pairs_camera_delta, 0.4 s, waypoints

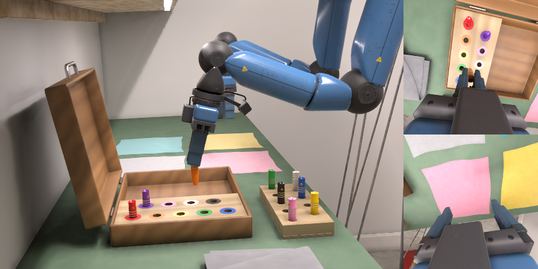R 86 -73 1616, 4 97 22, -8 -22 97, 94. L -17 53 1080, -21 96 20, -7 -22 97, 16. Base. Camera 449, -4 -97 -22

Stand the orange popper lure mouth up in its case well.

R: position x=+0 y=+0 z=+0 | L: position x=-63 y=+20 z=-27 rotation rx=-0.2 ry=-0.1 rz=+0.4 grip=-3 | base forward=+0 left=+0 turn_left=+0.0
